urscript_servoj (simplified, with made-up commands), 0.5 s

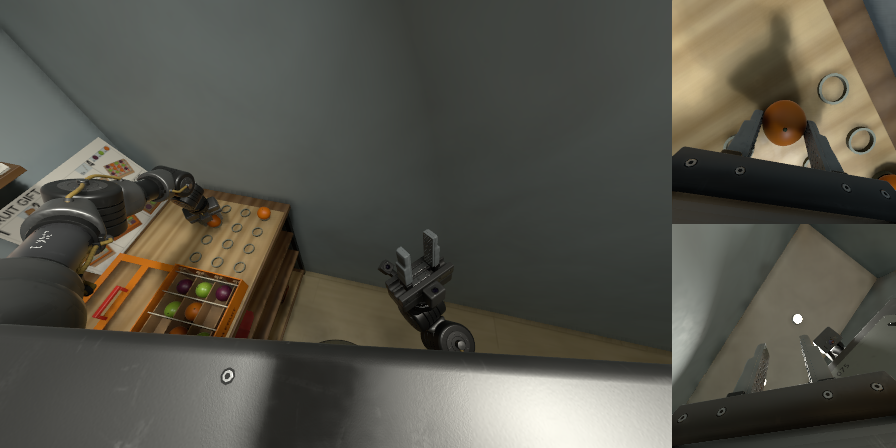R joints -21 -1 -8 129 -34 53 -6, 286 -109 482, 18 30 94, -56 82 -15, 40. L joints 66 39 -104 45 -45 -4 -44, 608 525 45, 21 15 -97, 57 -82 0, 52. Torso joints 897. Base. Camera 121 4 781, 56 3 -83, 5 -100 0
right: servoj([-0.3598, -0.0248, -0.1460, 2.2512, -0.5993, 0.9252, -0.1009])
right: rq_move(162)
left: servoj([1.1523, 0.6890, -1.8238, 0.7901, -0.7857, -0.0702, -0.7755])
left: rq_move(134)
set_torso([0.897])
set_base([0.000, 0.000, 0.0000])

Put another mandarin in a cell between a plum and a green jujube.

right: servoj([-0.3605, -0.0248, -0.1463, 2.2523, -0.5994, 0.9251, -0.1012])
left: servoj([1.2818, 0.8867, -1.7771, 1.1796, -0.9484, -0.2131, -0.6685])
left: rq_move(158)
set_base([0.000, 0.000, 0.0003])
